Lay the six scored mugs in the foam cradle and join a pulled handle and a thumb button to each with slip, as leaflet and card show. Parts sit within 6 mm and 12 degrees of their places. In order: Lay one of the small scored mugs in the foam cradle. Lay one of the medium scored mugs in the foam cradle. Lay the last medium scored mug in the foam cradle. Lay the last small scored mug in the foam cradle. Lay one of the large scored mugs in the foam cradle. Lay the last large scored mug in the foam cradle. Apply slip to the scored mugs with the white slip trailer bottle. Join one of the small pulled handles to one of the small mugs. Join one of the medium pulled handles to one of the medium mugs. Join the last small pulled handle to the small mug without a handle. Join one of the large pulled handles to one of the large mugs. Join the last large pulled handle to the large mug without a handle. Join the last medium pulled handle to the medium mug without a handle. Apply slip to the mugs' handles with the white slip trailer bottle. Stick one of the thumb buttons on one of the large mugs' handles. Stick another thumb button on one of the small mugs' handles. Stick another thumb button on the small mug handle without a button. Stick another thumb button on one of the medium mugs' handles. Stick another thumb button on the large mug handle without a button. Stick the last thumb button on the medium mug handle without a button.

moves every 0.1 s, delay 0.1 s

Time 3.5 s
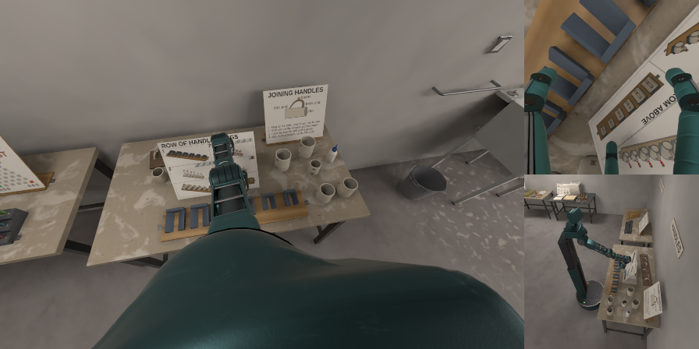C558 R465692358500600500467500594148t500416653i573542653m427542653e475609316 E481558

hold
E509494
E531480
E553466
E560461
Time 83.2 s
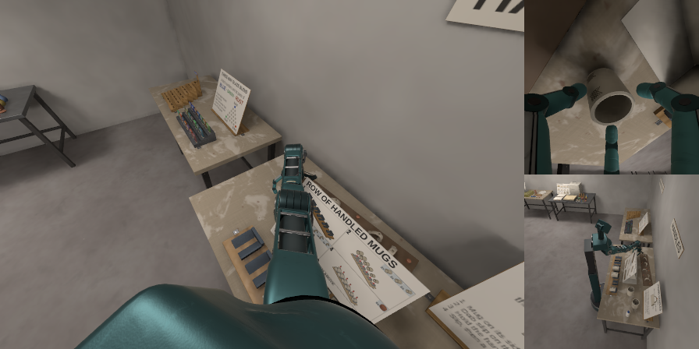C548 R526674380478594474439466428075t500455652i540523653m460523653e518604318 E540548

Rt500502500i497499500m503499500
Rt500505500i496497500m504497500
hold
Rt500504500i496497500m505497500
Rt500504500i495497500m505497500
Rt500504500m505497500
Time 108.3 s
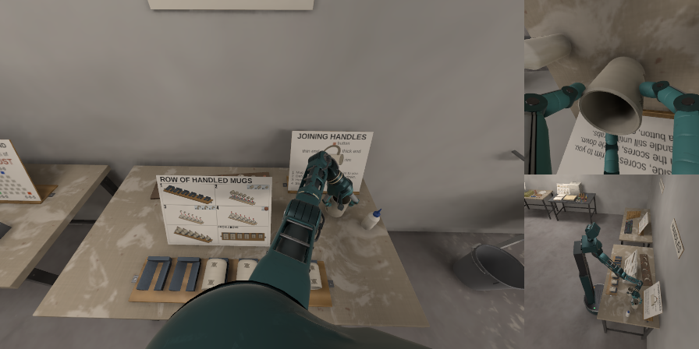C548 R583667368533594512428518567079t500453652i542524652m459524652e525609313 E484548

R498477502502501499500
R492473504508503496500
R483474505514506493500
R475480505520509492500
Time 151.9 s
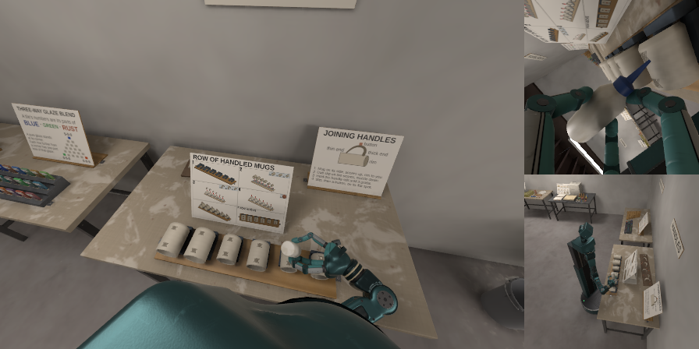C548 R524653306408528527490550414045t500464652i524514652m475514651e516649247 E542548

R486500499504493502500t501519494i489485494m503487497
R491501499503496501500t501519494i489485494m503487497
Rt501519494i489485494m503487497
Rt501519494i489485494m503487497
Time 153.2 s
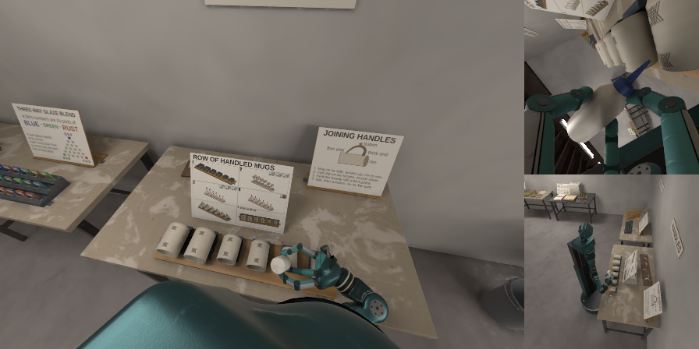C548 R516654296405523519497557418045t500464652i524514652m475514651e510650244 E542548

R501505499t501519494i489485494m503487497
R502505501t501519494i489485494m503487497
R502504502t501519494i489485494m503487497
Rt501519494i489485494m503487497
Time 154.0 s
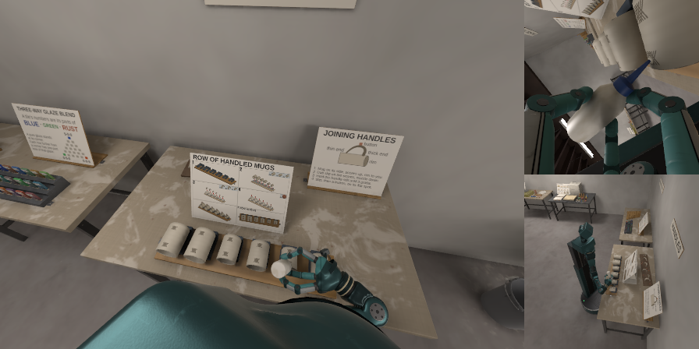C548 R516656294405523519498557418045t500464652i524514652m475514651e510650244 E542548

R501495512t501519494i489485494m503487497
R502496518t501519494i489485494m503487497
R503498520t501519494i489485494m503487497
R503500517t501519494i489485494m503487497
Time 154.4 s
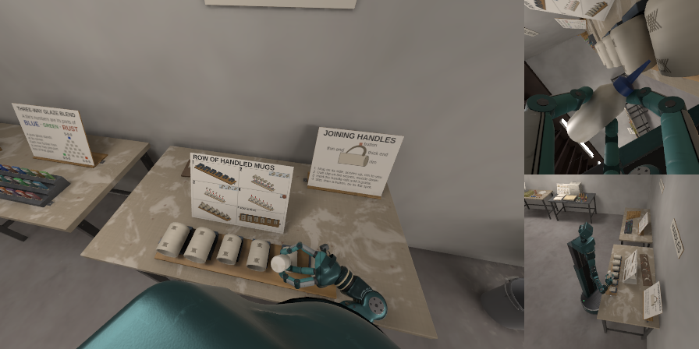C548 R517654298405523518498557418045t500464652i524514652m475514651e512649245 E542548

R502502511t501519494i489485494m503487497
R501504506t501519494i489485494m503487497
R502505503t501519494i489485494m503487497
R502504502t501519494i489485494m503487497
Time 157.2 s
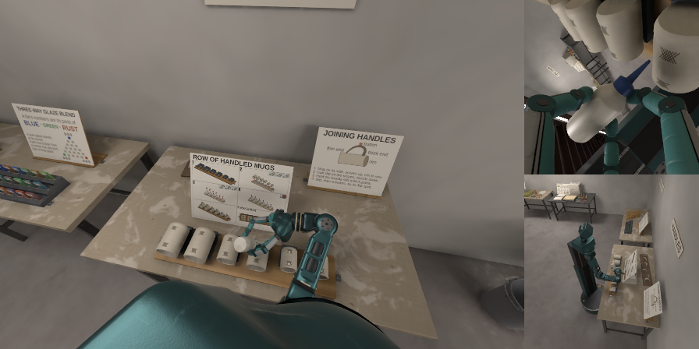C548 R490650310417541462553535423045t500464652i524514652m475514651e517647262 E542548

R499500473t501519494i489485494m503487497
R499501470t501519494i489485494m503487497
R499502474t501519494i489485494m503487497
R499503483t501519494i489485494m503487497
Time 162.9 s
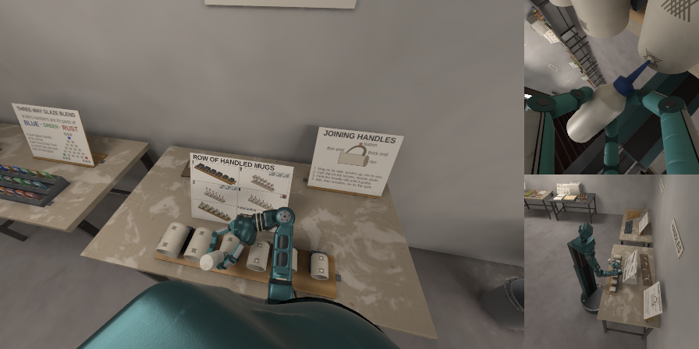C548 R465653301433541438574535443045t500464652i524514652m475514651e509647263 E542548

R501494509t501519494i489485494m503487497
R504495520t501519494i489485494m503487497
R505497525t501519494i489485494m503487497
R505499525t501519494i489485494m503487497
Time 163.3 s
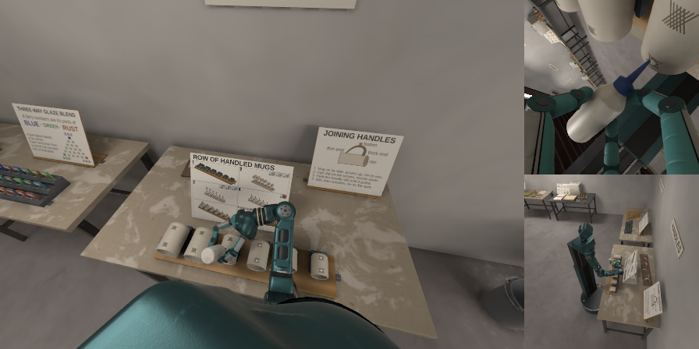C548 R466651307433541438574535443045t500464652i524514652m475514651e510646267 E542548

R504500519t501519494i489485494m503487497
R503502511t501519494i489485493m503487497
R502504505t501519494i489485493m503487497
R501504502t501519494i489485494m503487497
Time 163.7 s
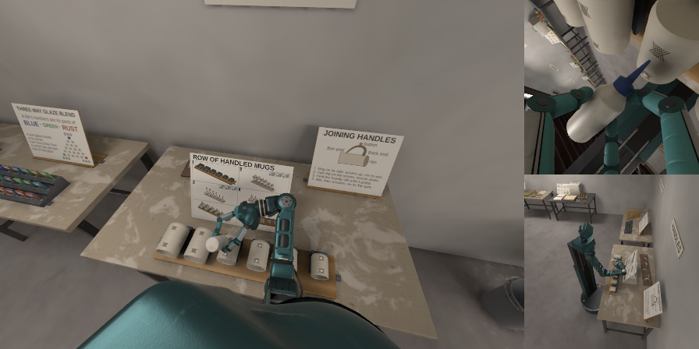C548 R468651314433541438575535443045t500464652i524514652m475514651e511643274 E542548

R501504502t501519494i489485494m503487497
R501503502t501519494i489485494m503487497
Rt501519494i489485494m503487497
Rt501519494i489485494m503487497
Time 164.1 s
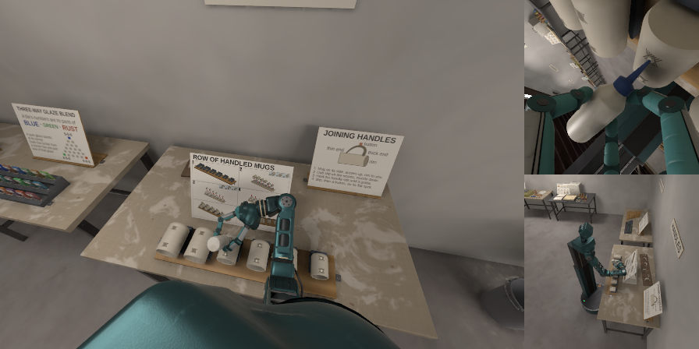C548 R468653314433541438574535443045t500464652i524514652m475514651e511643275 E542548

R499497498t501519494i489485494m503487497
R497494497500501501500t501519494i489485494m503487497
R490492495501502503500t501519494i489485494m503487497
R482493492501504505500t501519494i489485494m503487497
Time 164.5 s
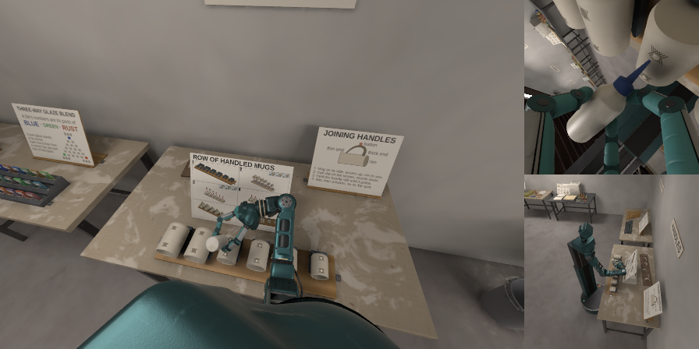C548 R467651314432541439573536442045t500464652i524514652m475514651e511643275 E542548

R472496489502507508500t501519494i489485493m503487497
R464499486503508511500t501519494i489485493m503487497
R462498485503509511500t501519494i489485494m503487497
R465496485502509510500t501519494i489485494m503487497
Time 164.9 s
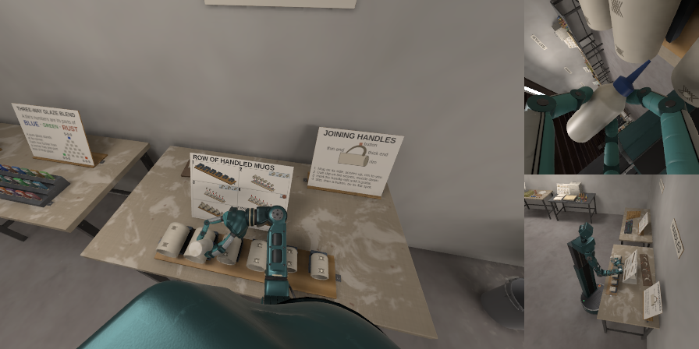C548 R453650309422533447562546437045t500464652i524514651m475514651e508647265 E542548

R470495487502508509500t501519494i489485494m503487497
R475495489502506507500t501519494i489485494m503487497
R481497491501505505500t501519494i489485494m503487497
R486499494500504504500t501519494i489485494m503487497
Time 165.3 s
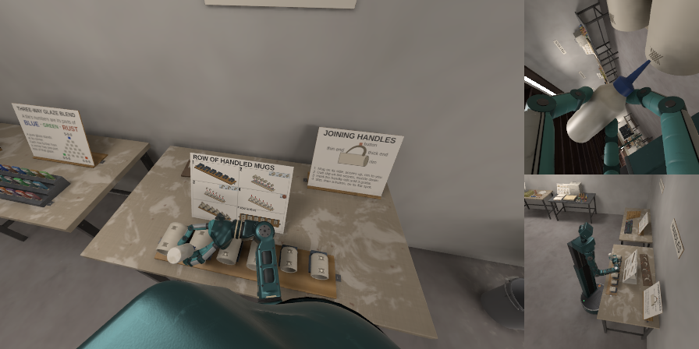C548 R440648304413526457550555433045t500464652i524514652m475514651e506649253 E542548

R493500497500502503500t501519494i489485494m503487497
R498500499t501519494i489485493m503487497
Rt501519494i489485493m503487497
Rt501519494i489485494m503487497
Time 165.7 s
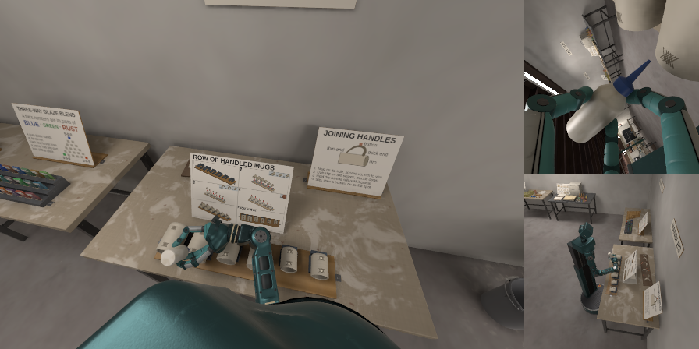C548 R437647303412523459546556432045t500464652i524514652m475514651e506649249 E542548

R501500499t501519494i489485494m503487497
R503502497t501519494i489485494m503487497
R506504495t501519494i489485494m503487497
R505505497t501519494i489485494m503487497
R502505501t501519494i489485494m503487497
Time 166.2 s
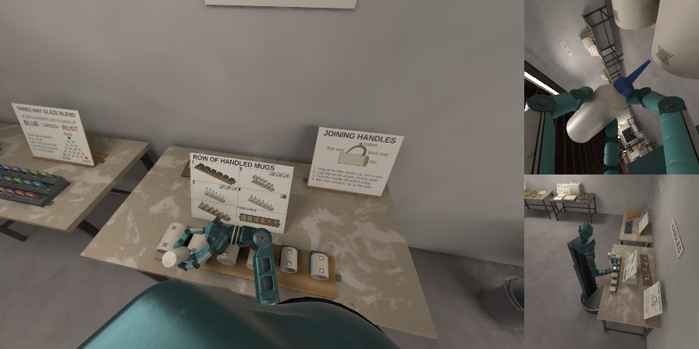C548 R439648301412523459546556431045t500464652i524514652m475514651e507649248 E542548

R501504503t501519494i489485493m503487497
R500503503t501519494i489485493m503487497
R500502501t501519494i489485494m503487497
Rt501519494i489485494m503487497
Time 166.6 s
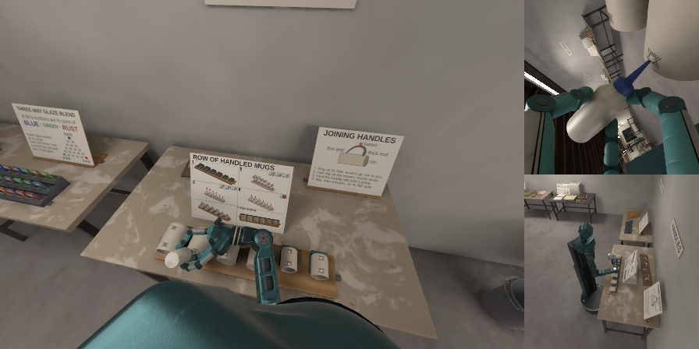C548 R439651302412523459546556431045t500464652i524514651m475514651e507649248 E542548

R500497498t501519494i489485494m503487497
R500494499t501519494i489485494m503487497
R503494511t501519494i489485494m503487497
R506495524t501519494i489485494m503487497
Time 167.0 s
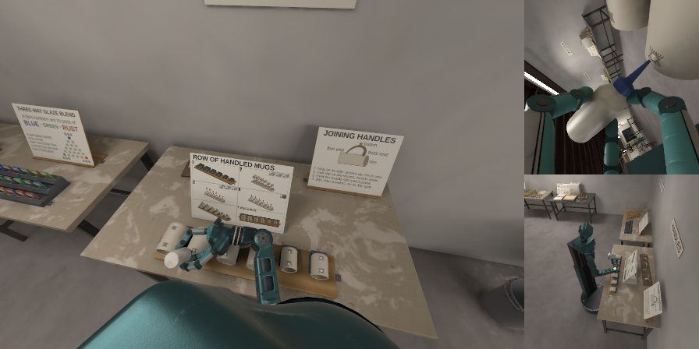C548 R439650302412523459546556431045t500464652i524514652m475514651e507649248 E542548

R507497531t501519494i489485494m503487497
R506499531t501519494i489485493m503487497
R505500523t501519494i489485493m503487497
R503502513t501519494i489485494m503487497
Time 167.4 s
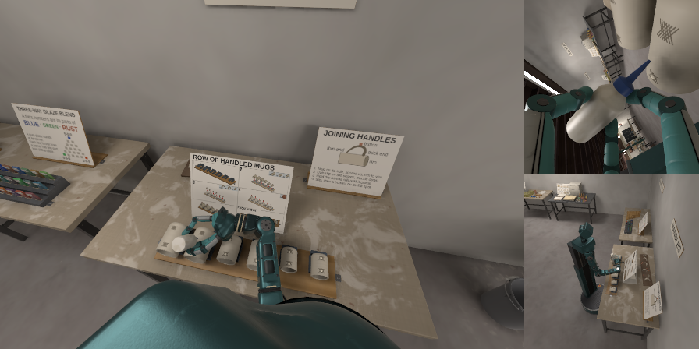C548 R442648314412522459546556431045t500464652i524514652m475514651e506648259 E542548

R501503506t501519494i489485494m503487497
R501504503t501519494i489485494m503487497
R501504502t501519494i489485494m503487497
R500503502t501519494i489485494m503487497
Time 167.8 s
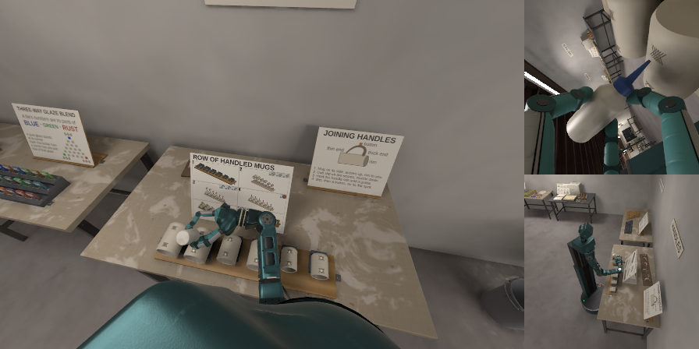C548 R443650318412523459546556431045t500464652i524514652m475514651e506647264 E542548

R500502501t501519494i489485494m503487497
R500500500t501519494i489485494m503487497
R500496498t501519494i489485494m503487497
R499493497t501519494i489485493m503487497
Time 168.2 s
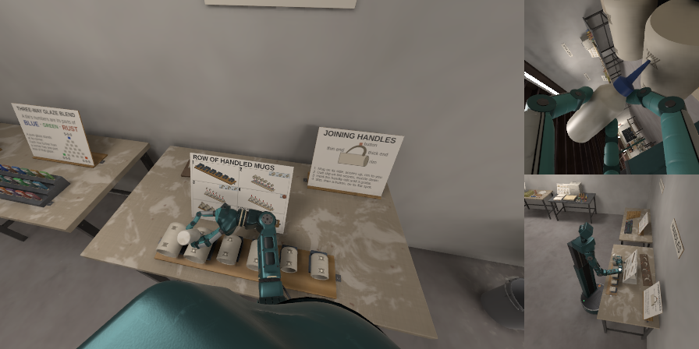C548 R443651318412523459546556431045t500464652i524514652m475514651e506647264 E542548

R492492496500502500500t501519494i489485493m503487497
R482492495500504500500t501519494i489485494m503487497
R472495492500507500500t501519494i489485494m503487497
R464498490500509501500t501519494i489485494m503487497
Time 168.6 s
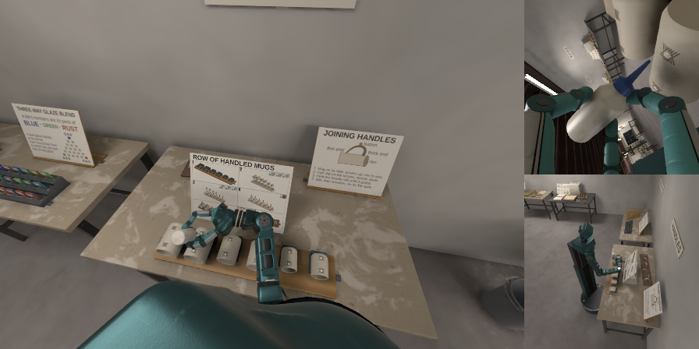C548 R439648317410523462544556430045t500464652i524514651m475514651e505648261 E542548

R460499488500510501500t501519494i489485494m503487497
R460500488500511500500t501519494i489485494m503487497
R464500489500510500500t501519494i489485494m503487497
R469499491500509500500t501519494i489485494m503487497
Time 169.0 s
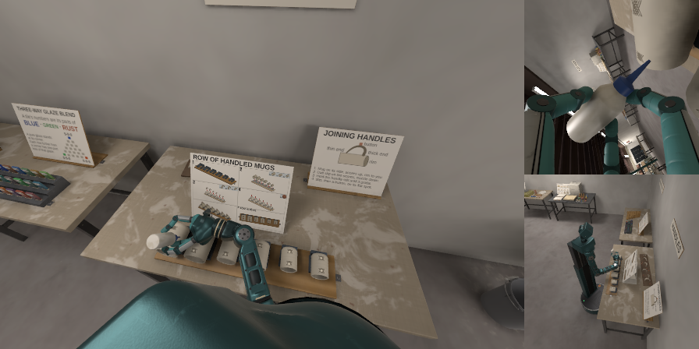C548 R422647313406523475534556424045t500464652i524514652m475514651e504649252 E542548

R475499492500508500500t501519494i489485494m503487497
R479499493500506500500t501519494i489485493m503487497
R484501495500504500500t501519494i489485493m503487497
R489502496500503501500t501519494i489485494m503487497
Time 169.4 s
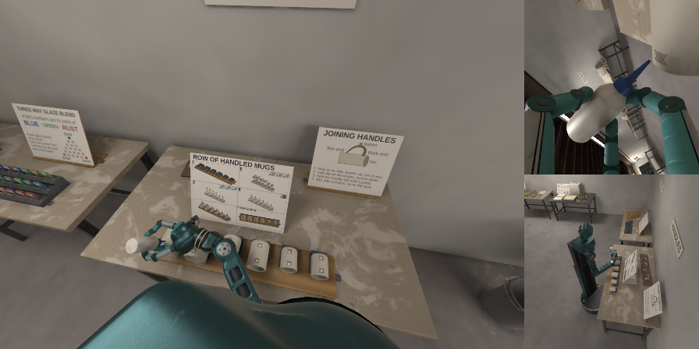C548 R410647309404523486525556421045t500464652i524514652m475514651e504649248 E542548

R494502498t501519494i489485494m503487497
R498500499501501500500t501519494i489485494m503487497
Rt501519494i489485494m503487497
R501500500500500500500t501519494i489485494m503487497
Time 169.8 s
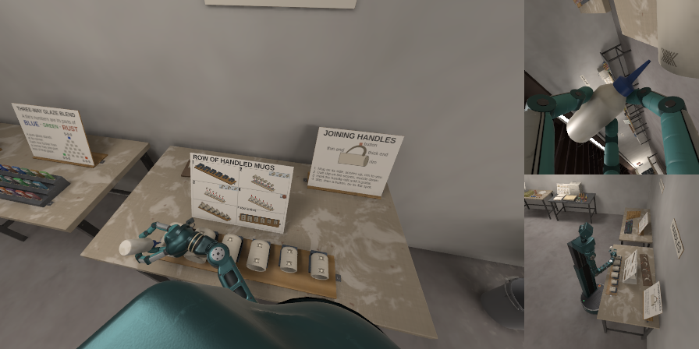C548 R407648308403523489523557421045t500464652i524514652m475514651e504649247 E542548

R501500499t501519494i489485494m503487497
R503502497t501519494i489485494m503487497
R505504495t501519494i489485494m503487497
R505505497t501519494i489485494m503487497
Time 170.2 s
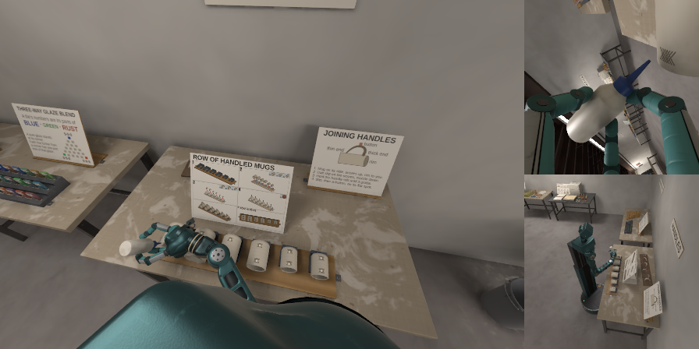C548 R407648308403523489523557421045t500464652i524514652m475514651e505650246 E542548

R503505500t501519494i489485493m503487497
R502505502t501519494i489485493m503487497
R501503502t501519494i489485494m503487497
R500501501t501519494i489485494m503487497
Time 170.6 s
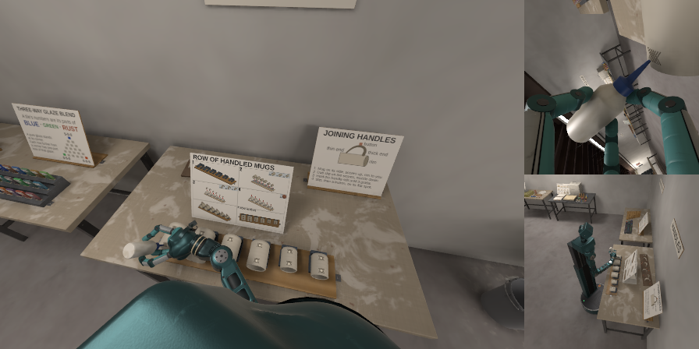C548 R409651307403523489523557421045t500464652i524514651m475514651e505650246 E542548

Rt501519494i489485494m503487497
R500497498t501519494i489485494m503487497
R500494499t501519494i489485494m503487497
R502494511t501519494i489485494m503487497
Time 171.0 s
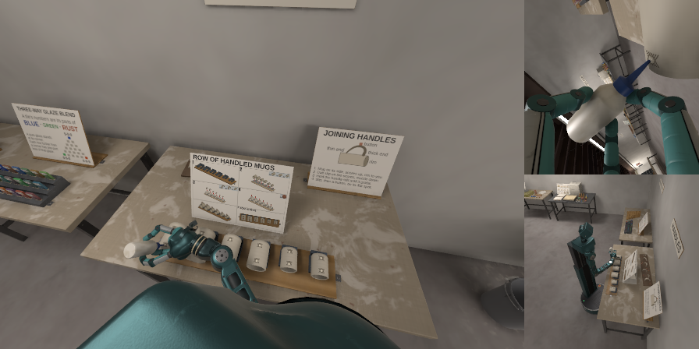C548 R409651307403523489523557421045t500464652i524514652m475514651e505650246 E542548

R504495525t501519494i489485494m503487497
R506497531t501519494i489485494m503487497
R506499531t501519494i489485493m503487497
R505500523t501519494i489485493m503487497
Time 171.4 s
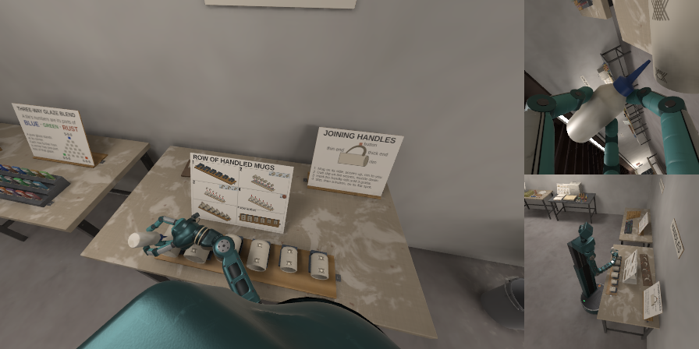C548 R410649316403523489523557421045t500464652i524514652m475514651e502649251 E542548

R503502513t501519494i489485494m503487497
R502504506t501519494i489485494m503487497
R501504503t501519494i489485494m503487497
R501503502t501519494i489485494m503487497
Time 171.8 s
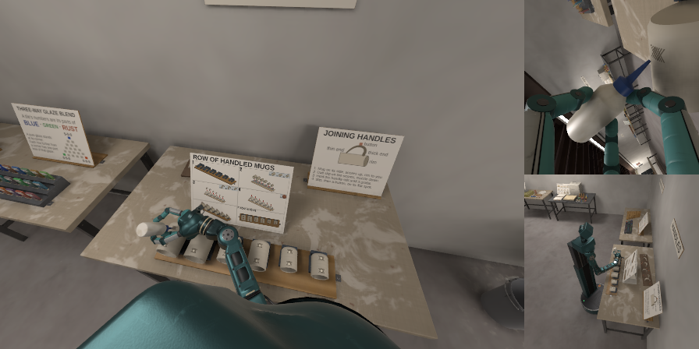C548 R412650323403523489523557421045t500464652i524514652m475514651e500648257 E542548

R501503502t501519494i489485494m503487497
Rt501519494i489485494m503487497
Rt501519494i489485494m503487497
R500497498t501519494i489485494m503487497
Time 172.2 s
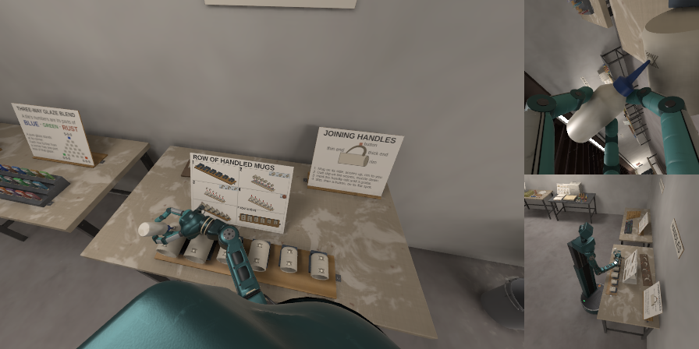C548 R412651324403523489523557421045t500464652i524514652m475514651e500648257 E542548

R501494497t501519494i489485494m503487497
R508492501502501499500t501519494i489485494m503487497
R518491506506501497500t501519494i489485494m503487497
R530493509509502495500t501519494i489485493m503487497
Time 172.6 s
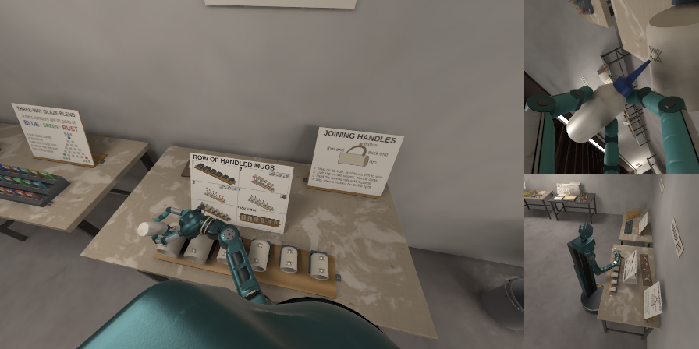C548 R413649324403524490523557421045t500464652i524514652m475514651e501648256 E542548

R539498511511503493500t501519494i489485493m503487497
R548501513513504490500t501519494i489485494m503487497
R554503514514505489500t501519494i489485494m503487497
R557505514514507488500t501519494i489485494m503487497
